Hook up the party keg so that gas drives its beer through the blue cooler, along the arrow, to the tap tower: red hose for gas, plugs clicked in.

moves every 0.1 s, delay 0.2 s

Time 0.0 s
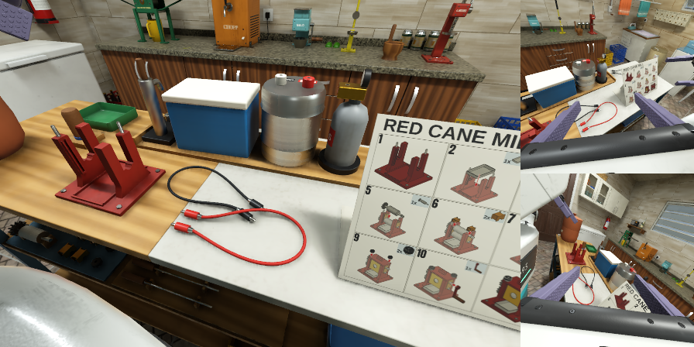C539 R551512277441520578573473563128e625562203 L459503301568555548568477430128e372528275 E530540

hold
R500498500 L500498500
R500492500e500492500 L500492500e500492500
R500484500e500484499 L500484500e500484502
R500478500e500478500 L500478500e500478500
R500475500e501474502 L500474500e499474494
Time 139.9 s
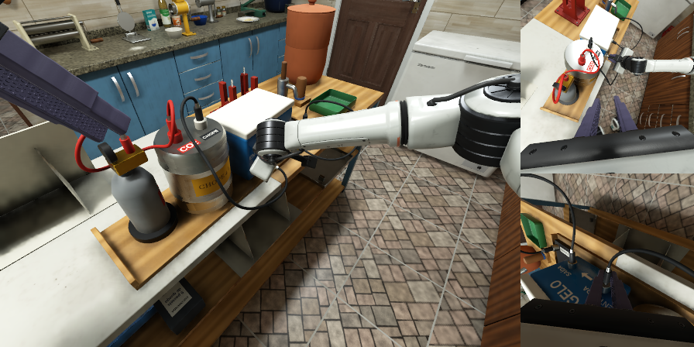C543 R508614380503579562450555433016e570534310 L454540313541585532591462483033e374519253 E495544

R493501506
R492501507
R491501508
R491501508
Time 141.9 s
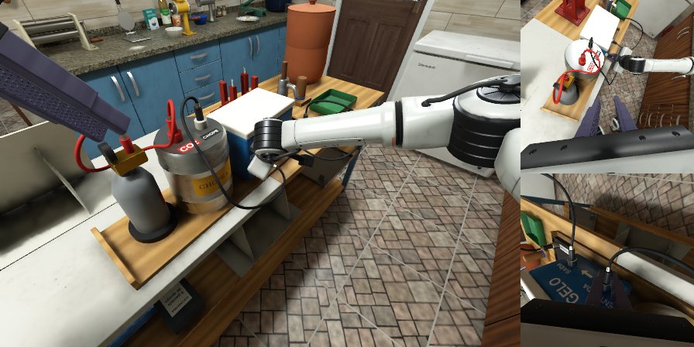C543 R507614381502578562450555433017e570534309 L455540313541585532591462483033e374519253 E495544

R503499497 L500499499
R503499498499501500513
hold
hold
L500500499
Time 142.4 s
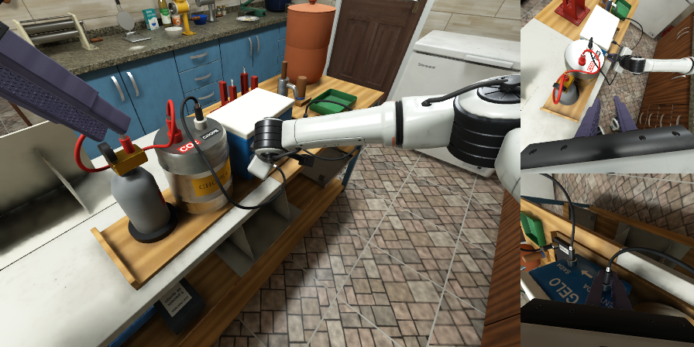C543 R507614381502579562450554433017e569534309 L454540313541585532591462483033e374519253 E495544

hold
R500500499
hold
R500498498
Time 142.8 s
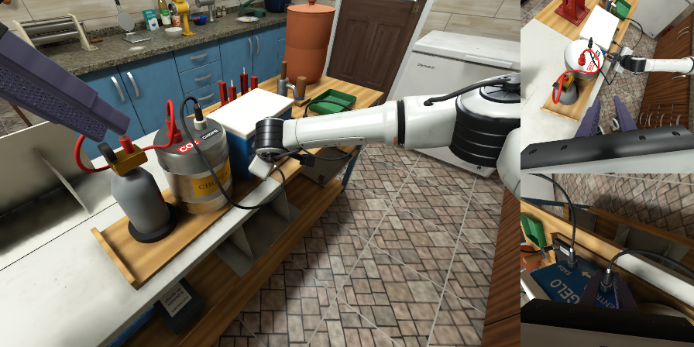C543 R508614380503579562450554433030e570534309 L454540313541585532591462483033e374519253 E495544

R500494496
R500488492
R501482488499501501503
R505474484498504505500
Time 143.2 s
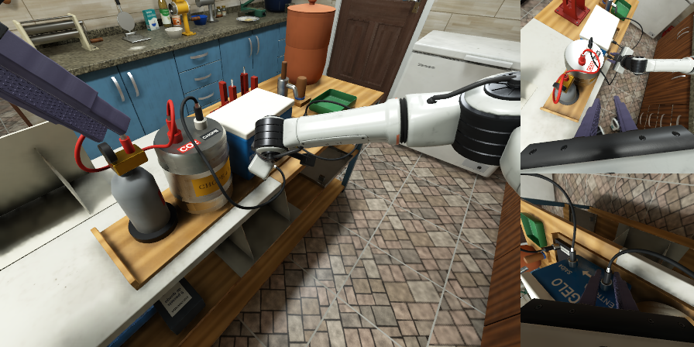C543 R508611378503579561450554433030e571532309 L454540313541585532591462483033e374519253 E495544

R509469479497507509500
R513466477496510514500
R515465476494513517500
R516464477493515518500
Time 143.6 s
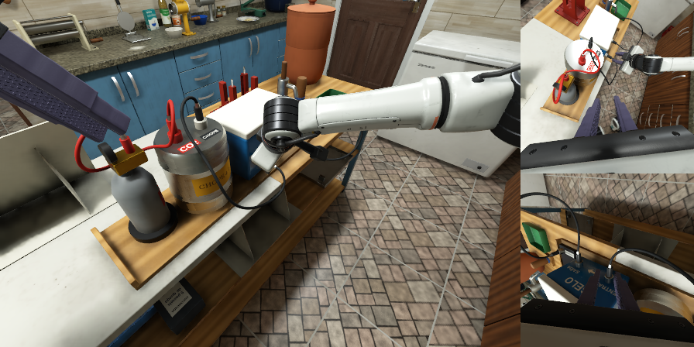C543 R511598370498581558437544436033e582525306 L454540313541585532591462483033e374519253 E495544

R515464478493516519500
R515463479493517519500
R515462480493517519500
R515462481493516518500
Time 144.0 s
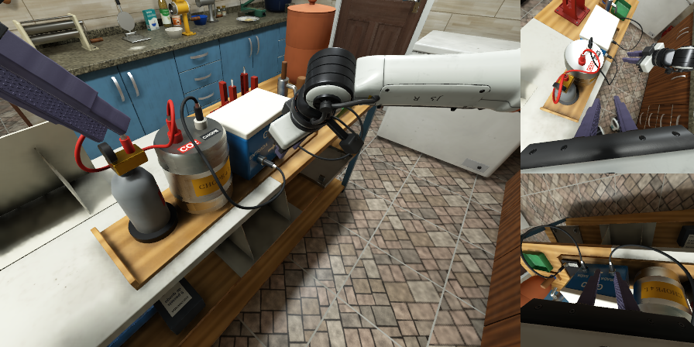C543 R518582360487584552414517451033e597521299 L454540313541585532591462483033e374519253 E495544

R517464481492516518500
R519467481492515519500
R521469481493513519500
R519475483494510516500
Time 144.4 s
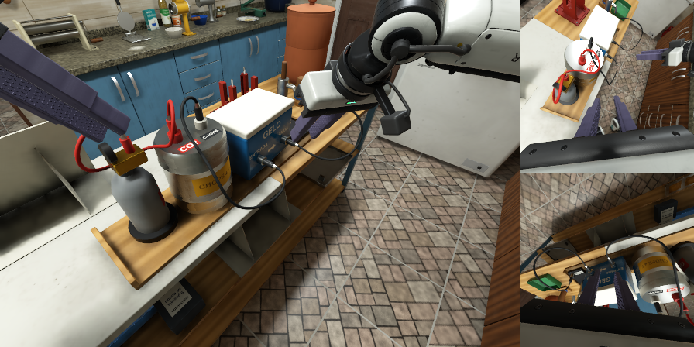C543 R526566351475584547405487473033e611520290 L454540313541585532591462483033e374519253 E495544

R516482487495507512500
R510490493496504508500
R505495497498502504500
R502498499499501501500
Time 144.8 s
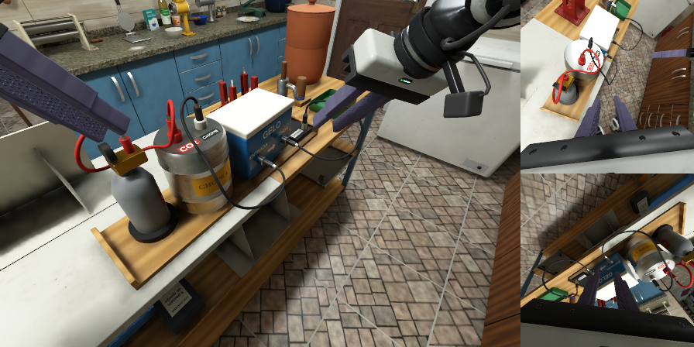C543 R533558346464582545407467485033e621522281 L454540313541585532591462483033e373520253 E495544

hold
hold
hold
hold
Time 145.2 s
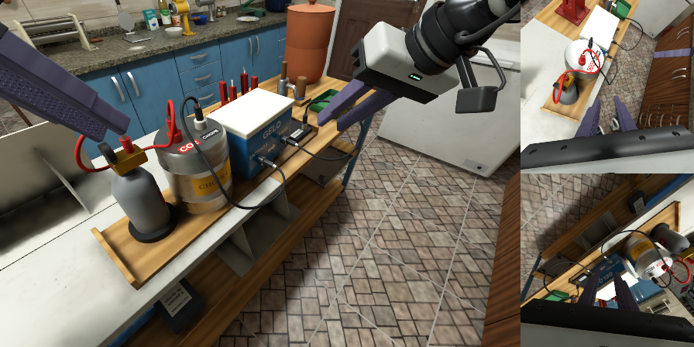C543 R533557345464582544407466487033e621522280 L454540313541585532591462483033e374519253 E495544

hold
hold
hold
hold
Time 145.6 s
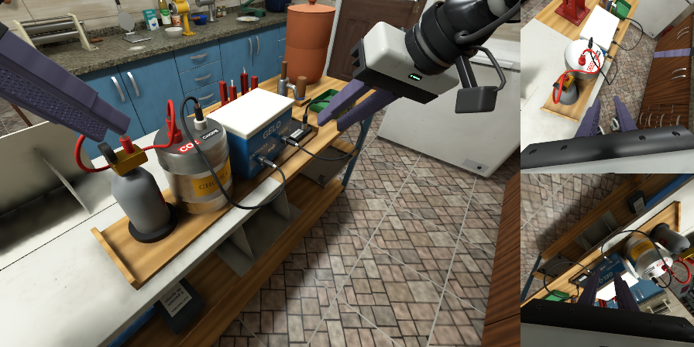C543 R533557345464582544407466487033e621522280 L454540313541585532591462483033e374519253 E495544

hold
hold
hold
hold
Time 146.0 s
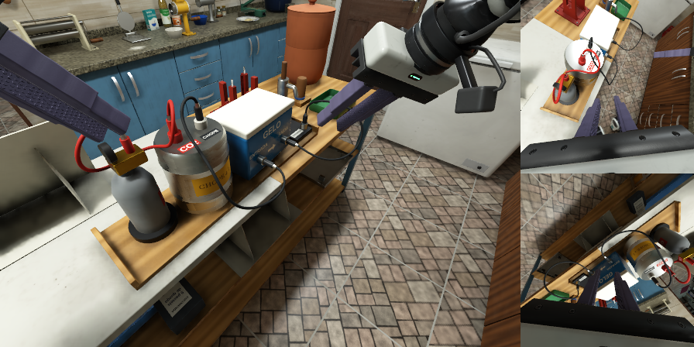C543 R533557345464582544407466487033e621522280 L454540313541585532591462483033e374519253 E495544

done
